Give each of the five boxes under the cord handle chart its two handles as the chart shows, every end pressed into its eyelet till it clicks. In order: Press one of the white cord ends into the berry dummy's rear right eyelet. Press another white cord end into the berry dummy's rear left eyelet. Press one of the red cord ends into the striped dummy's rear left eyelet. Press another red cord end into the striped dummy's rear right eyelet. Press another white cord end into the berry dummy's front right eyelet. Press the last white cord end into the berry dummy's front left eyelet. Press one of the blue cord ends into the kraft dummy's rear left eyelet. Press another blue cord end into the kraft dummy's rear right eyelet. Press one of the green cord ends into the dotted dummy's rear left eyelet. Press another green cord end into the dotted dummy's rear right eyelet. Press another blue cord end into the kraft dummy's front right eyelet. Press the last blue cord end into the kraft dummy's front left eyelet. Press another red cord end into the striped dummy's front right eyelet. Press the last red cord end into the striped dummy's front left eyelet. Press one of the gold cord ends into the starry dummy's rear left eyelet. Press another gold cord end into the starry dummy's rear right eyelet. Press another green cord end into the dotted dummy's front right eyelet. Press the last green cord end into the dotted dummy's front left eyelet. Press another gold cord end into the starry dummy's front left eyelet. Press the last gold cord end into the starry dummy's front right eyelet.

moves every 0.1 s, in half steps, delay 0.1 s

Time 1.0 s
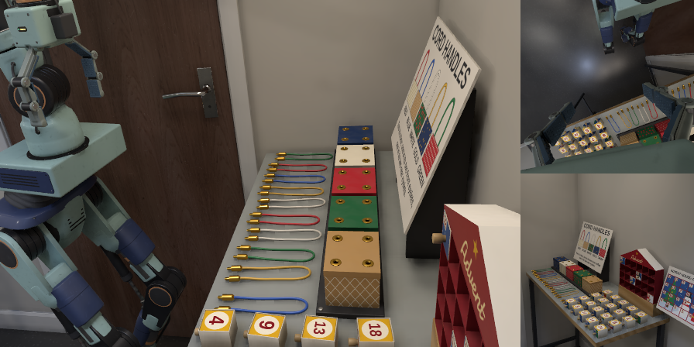C527 R406561451501600500537500593138e346481515

hold
R502500500
R514502501498502498500
R532504500496506494500
R552508503495512490500
R574512506493516486500
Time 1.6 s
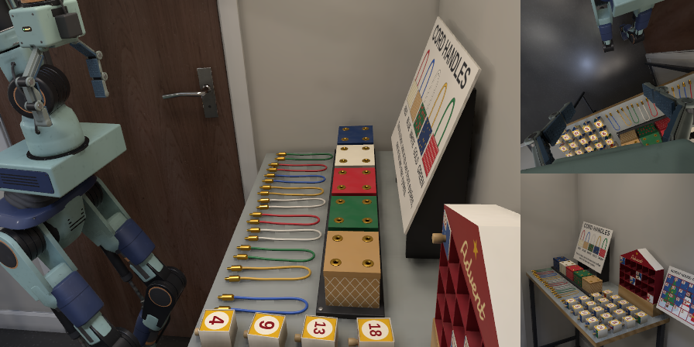C527 R410562451503600498540501592138e348480515

R597516509493520482500e538496506
R613520514495524478500e546496507
R627524519495528474500e548496503
R642530528498532470500e552498501
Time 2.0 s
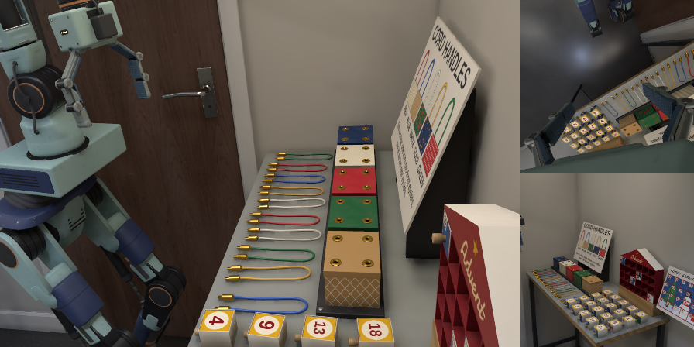C527 R433566453516598492554498584138e359479516

R652536540504538466500
R659542549510544461500
R661548559516548457500
R658552567524552457500e565510488
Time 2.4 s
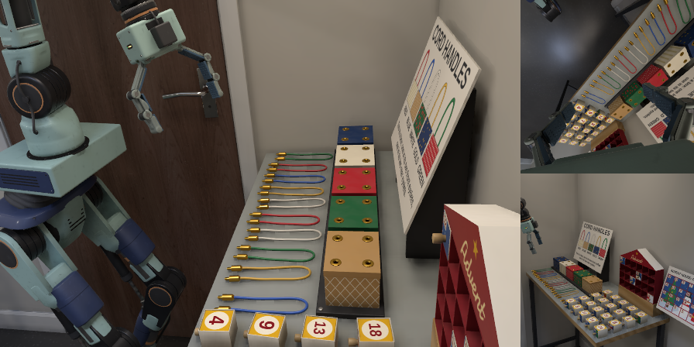C527 R466574462536592488574479564138e374480515

R648554572532556456500e565514480
R638554575540562456500e565518476
R625556579548566455500e567522474
R604554572552568459500e562524469
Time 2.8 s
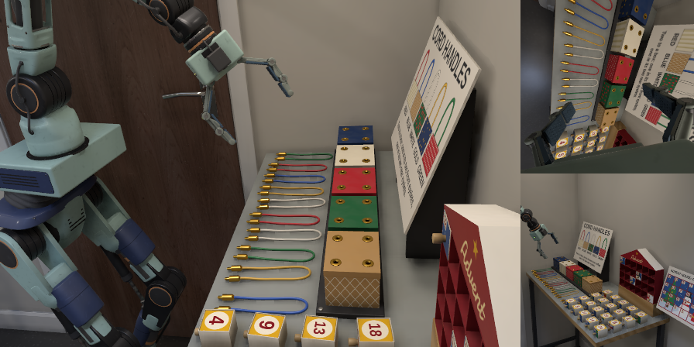C527 R497586477558581490581445519138e389484511

R586552567556570461500e562528463
R570548562560572463500e558532457
R547544550560574467500e552534453
R530540538560574471500e547536449
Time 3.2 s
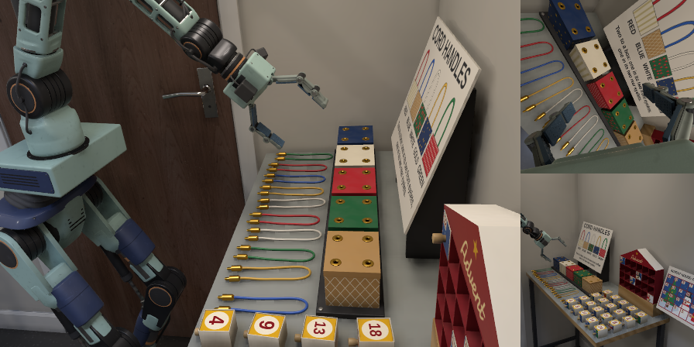C527 R515598491572568486555431452138e402491503

R516538531559572473500e543538450
R499536524555570477500e540538454
R487532517551566479500e534536456
R479526511545562482500e528534460
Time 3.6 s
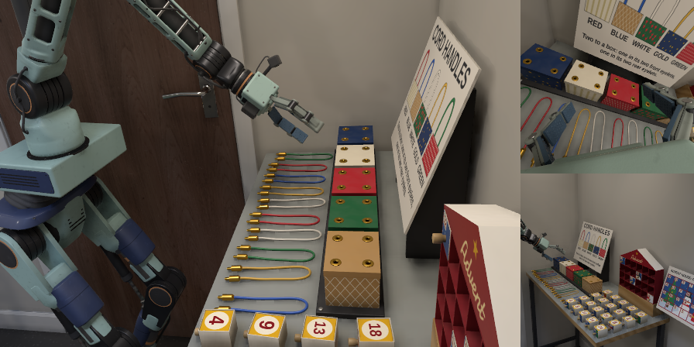C527 R517606497574562473504456410138e410499494

R472522510541558484500e522534463
R468518508535552488500e518530467
R468514504530546490500e514526471
R472510502524538493500e513522475
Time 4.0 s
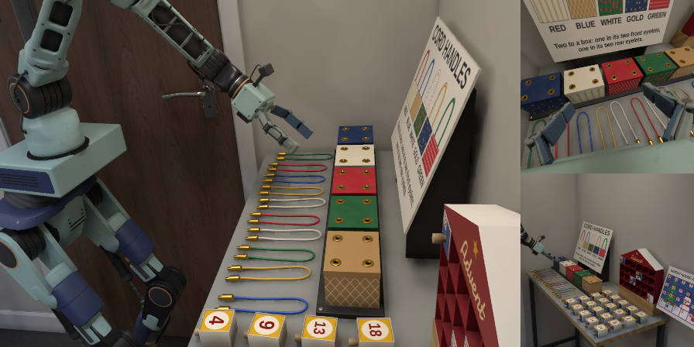C527 R511610499567564462462486409138e414505486

R476508503518530493500e509520479
R480504501512522495500e507514486
R486504501508514498500e506510492
hold
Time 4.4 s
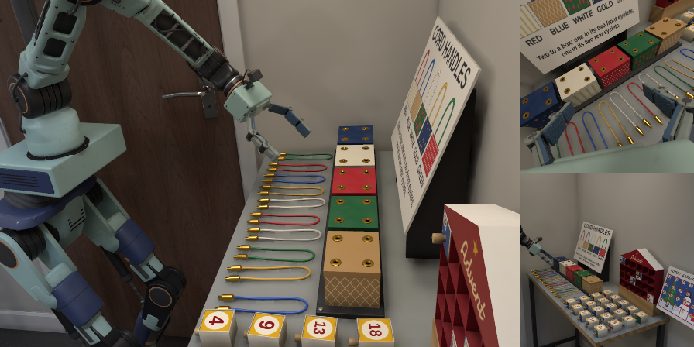C527 R506612499562566457443499418138e416508483

R498502500500502500500
R500500500
hold
hold
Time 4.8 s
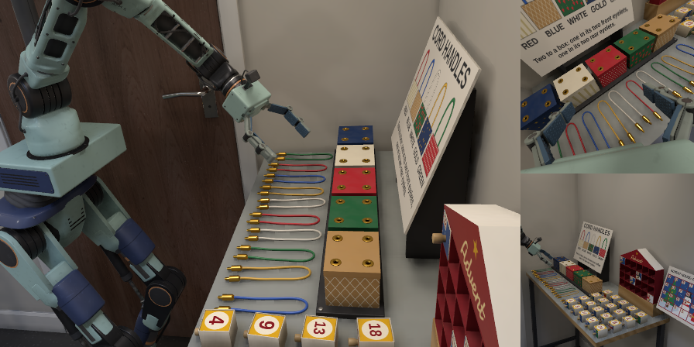C527 R505612499561566456442500419138e416508483

B501498501
B503494504
B506487509
B509480514
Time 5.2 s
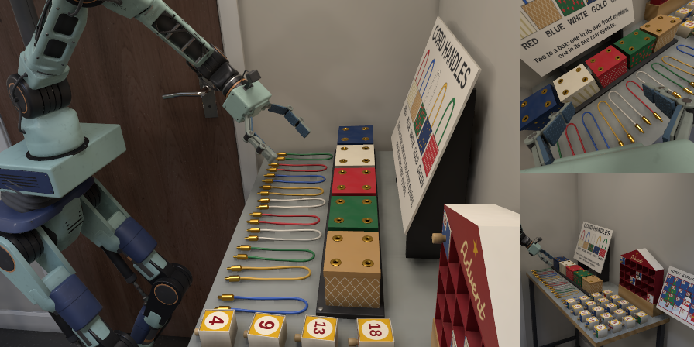C527 R506612498562566457443500418138e417508481

B511475518
B513471521
B515468523
B516466524
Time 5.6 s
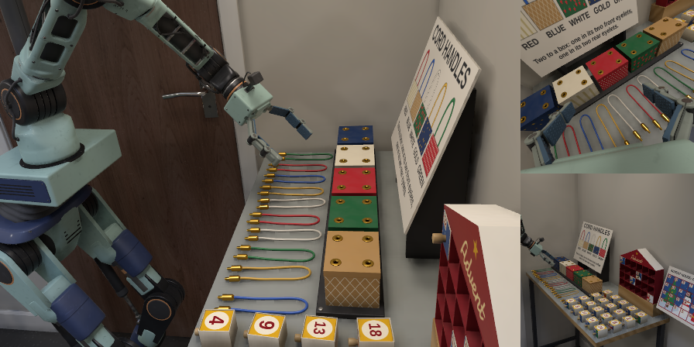C527 R508612494564566460448500415138e420508471

B515467523
B514468522
B513471521
B511475518
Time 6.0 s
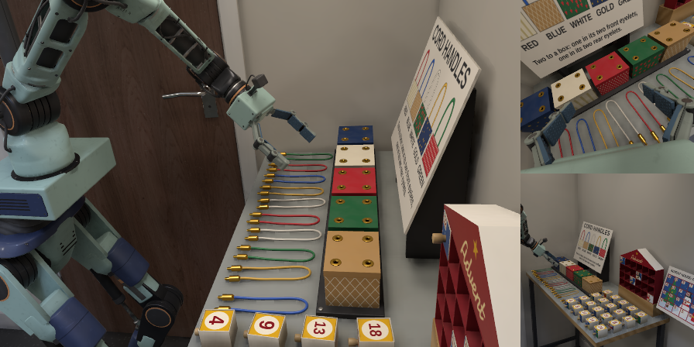C527 R510612489567566465454500411138e424508461

B509481514
B506487509
B503494504
hold
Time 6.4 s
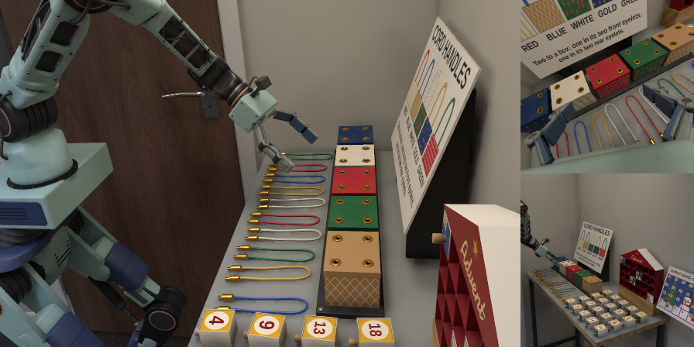C527 R512612487568566467456500410138e427508456

hold
hold
hold
hold
R500494500e500494500
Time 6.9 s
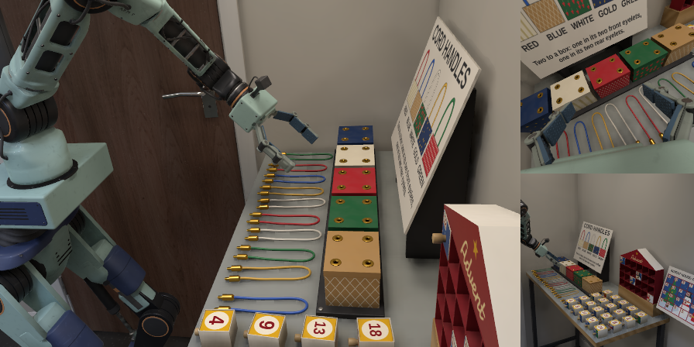C527 R512612488568566467456500410138e427508456

R500480500e500480500
R500462500e498464500
R500452500e496454500
R500448500e494450500
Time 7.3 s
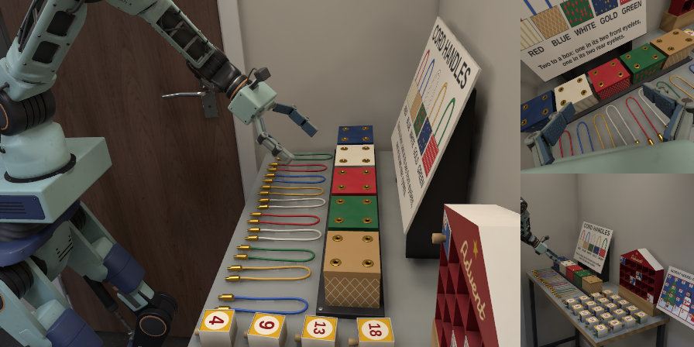C527 R512605488568566467456500410138e426502456

R500452500e496454500
R500462500e502462500
R500478500e510472499
hold
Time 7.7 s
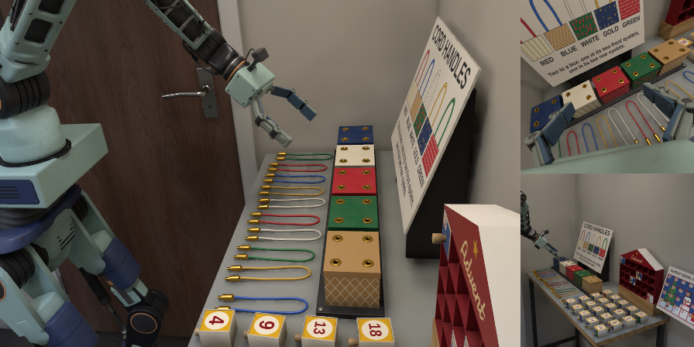C527 R512596488568566467456500410138e426493456

hold
hold
hold
hold
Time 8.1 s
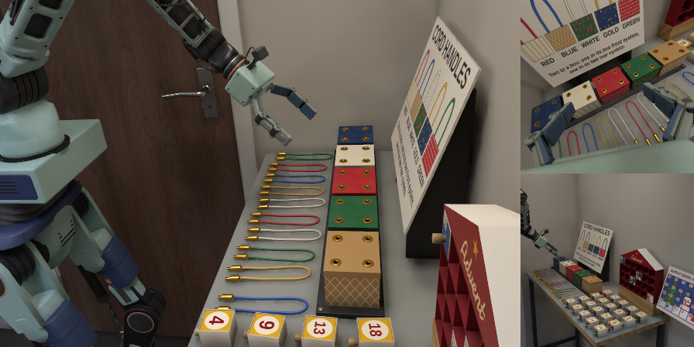C527 R512597488568566467456500410138e427493456

R487510489500500502460
R473522477502500508460
R458534464503498524460
R445544455504496540460
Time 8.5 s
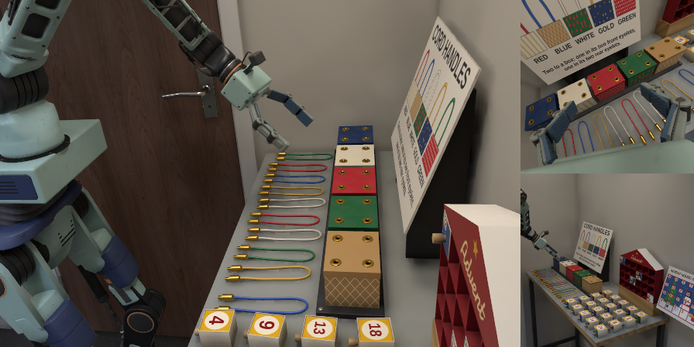C527 R506601483562572468457497410119e424492453

R441548451505496548460e476498461
R439550449505494552460e481510453
R435554447509488552460e483522441
R437554447515484549460e482534427
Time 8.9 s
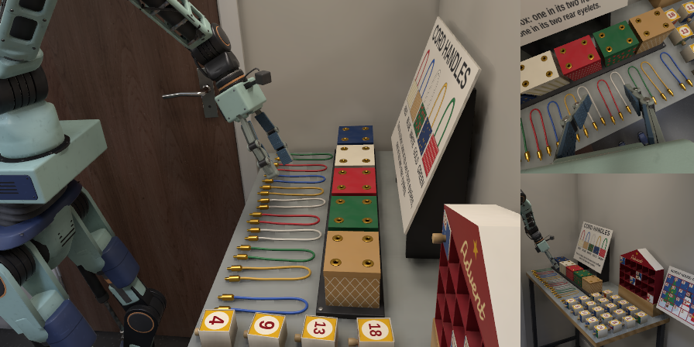C527 R493612472534591474465487407061e419493443

R439556447521482547460e481550415
R445554451524480543474
R454546458524484535500
R464536466520488527500
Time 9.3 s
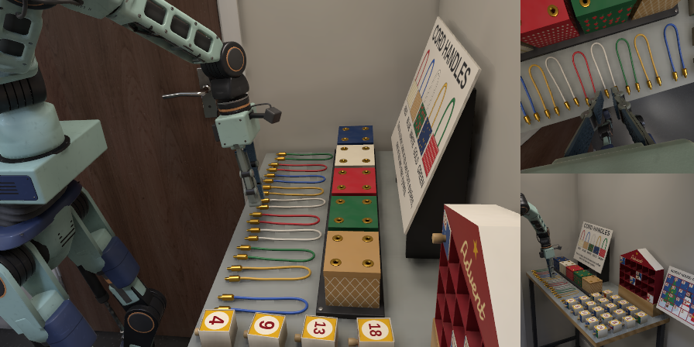C527 R481624462506600493481495402021e416505426

R475526475513492521500
R483518485507494516500
R489512491502496508500
R494508494502498504500
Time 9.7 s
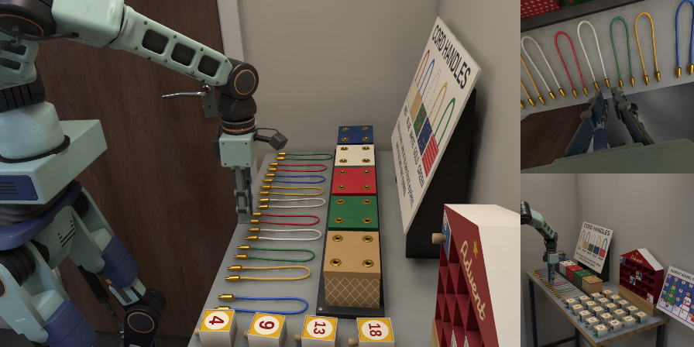C527 R477628458494600501486500401021e415512420

hold
hold
R498500500
hold
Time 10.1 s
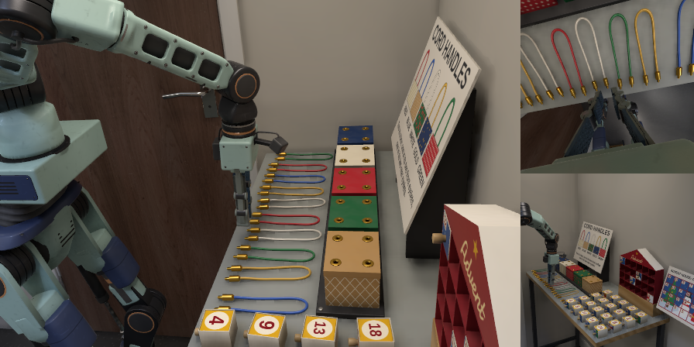C527 R476629457494600501486500401021e415513420

hold
hold
R510510497
R520520495498500502500
R526532495
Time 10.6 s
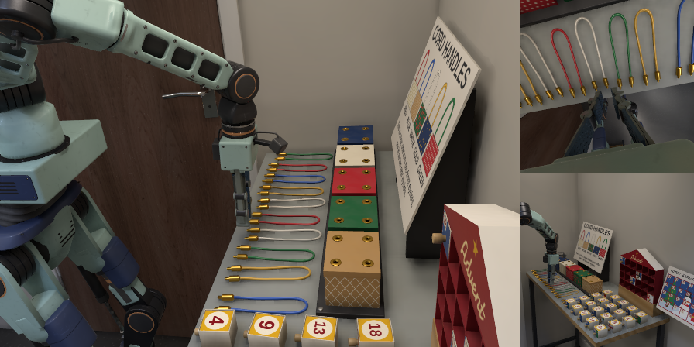C527 R477630457493600501486500401021e417515420

R528536494
R518536495
R508534498
R502526500
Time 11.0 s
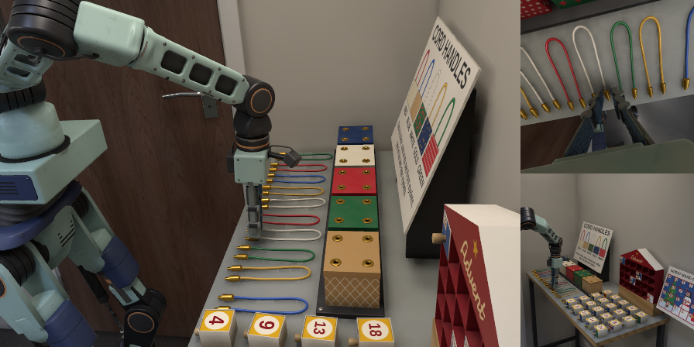C527 R482637456492600501486500401021e422521421

R500516500
hold
hold
R500500500
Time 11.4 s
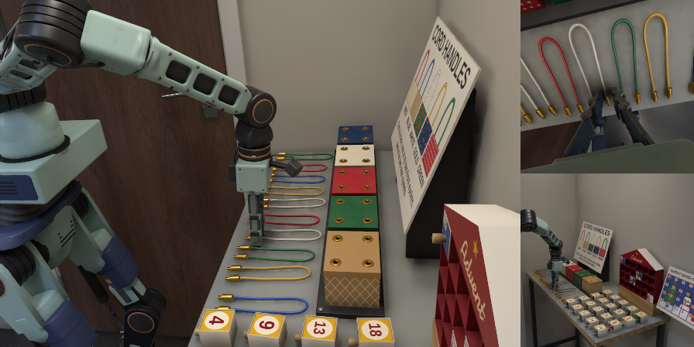C527 R482641456493600500486499401021e423522421

hold
hold
R500502500
R500504500
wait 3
R500504500500500500490
R500504500500500500490
R500504500500500500490
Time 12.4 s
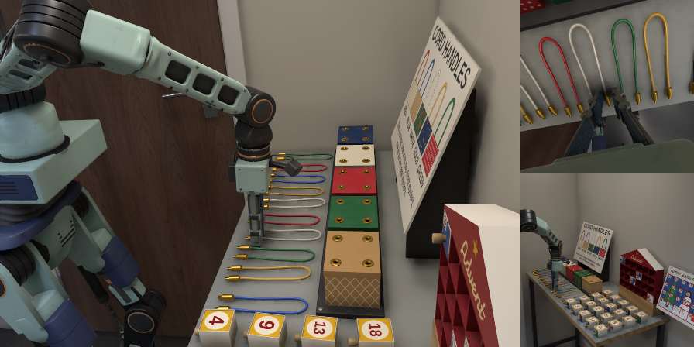C527 R482641456493600500486499401019e423522421

R500504498500500500485
hold
hold
hold
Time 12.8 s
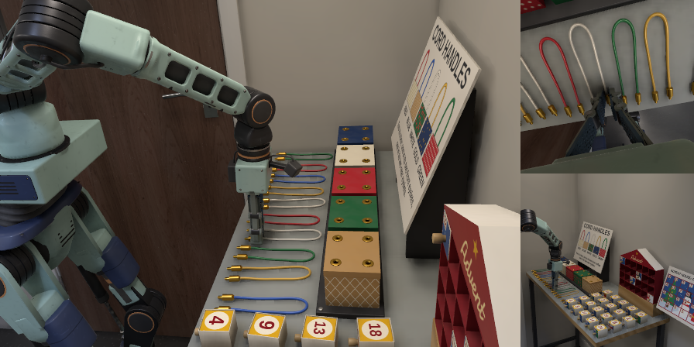C527 R482641456493600501486500401011e423522421

hold
hold
hold
R502486498500500496500
R504466496499500490500e476472493
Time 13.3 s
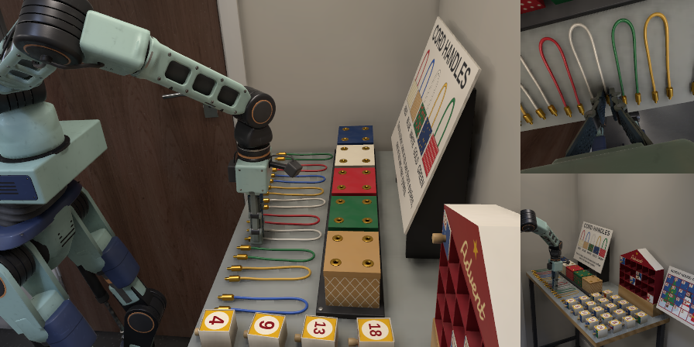C527 R482641456493600501486500401010e422521421

R506440496497502474500e452440493
R508422496494502460500e430410500
R510414493493502452500e419398514
R517416489493502448500e421402528
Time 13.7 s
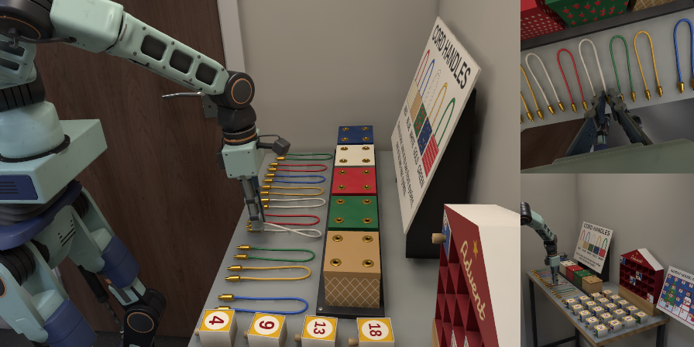C527 R484627455516599497485499401010e408504421

R533422484493502446500e434420532
R545436480493502450500e453460511
R559456475493502450500e468518466
R568468470493502450500e478570427
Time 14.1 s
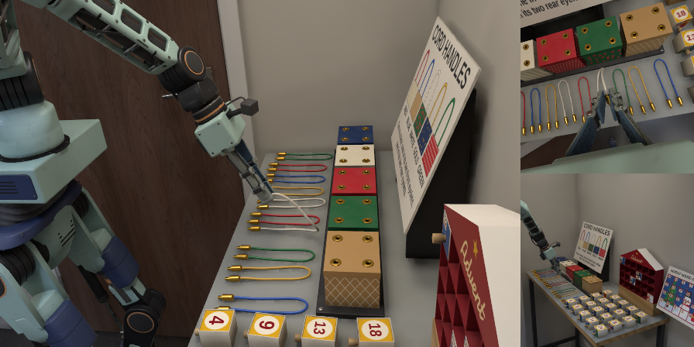C527 R491611451552585491483499401010e397495423

R578478466491502446500
R584484463491504444500
R588486463491504442500
R588488461491504442500
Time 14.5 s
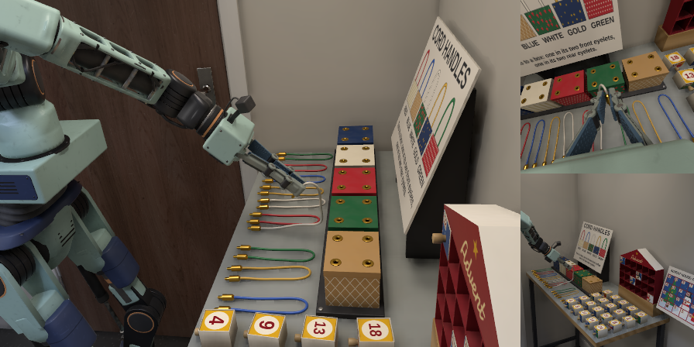C527 R507607444579560486482500402010e397521405

R588492457491504442500
R586496457491504444500
R570512464489504451500
R549530475492504460500
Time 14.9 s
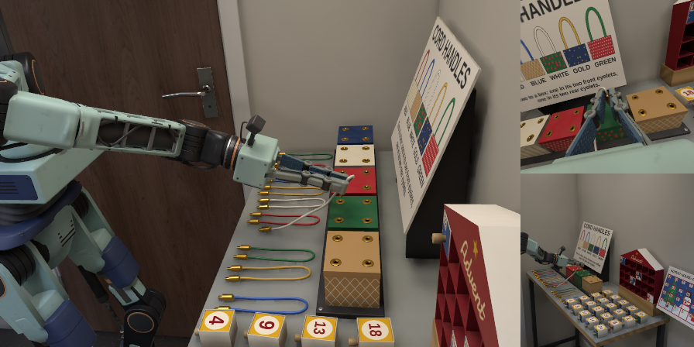C527 R526606436595523481480501402010e398554399

R527538486495502474500
R512538493
R502528496
R500516498
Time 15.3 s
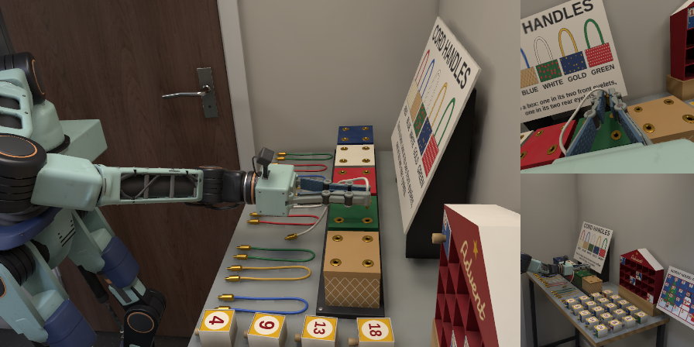C527 R531612433598508480480500402010e399568401

R500510500
hold
hold
hold
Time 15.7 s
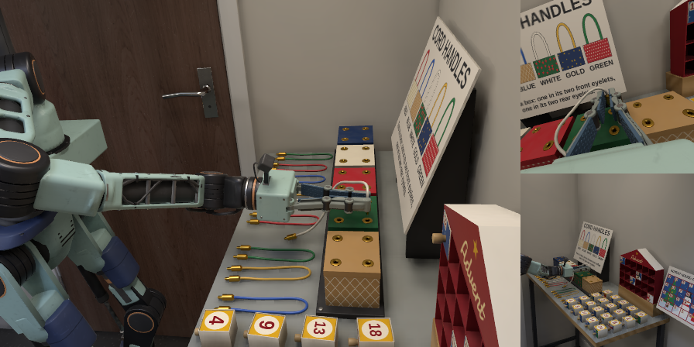C527 R531614433598508480480500402010e399569401

hold
hold
R500500498500500498500
hold
